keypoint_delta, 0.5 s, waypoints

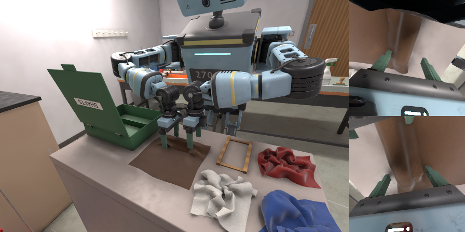R -35 403 589, 0 100 0, -48 0 -88, 94. L 65 385 556, 0 100 0, 49 0 87, 80. Base. Camera 420, -2 44 90, 100 5 0

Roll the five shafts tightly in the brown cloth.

R500500500 L496508489499500500499500500
